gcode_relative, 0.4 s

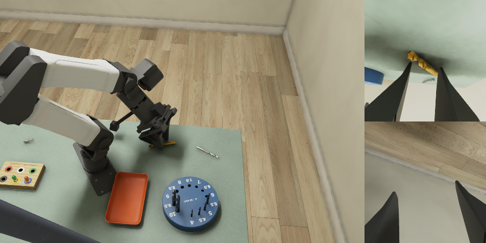R 398 -293 122, 5 2 -100, 4 100 2, 75. L 245 264 13, 40 -54 -74, 81 59 1, 35. Camera -20 -241 716, 37 57 -73, 85 -53 2

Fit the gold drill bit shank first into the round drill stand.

T2 G91 G1 X-1.0 Y-1.4 Z-0.1 A-0.6 B0.2 C-0.2 S0.0
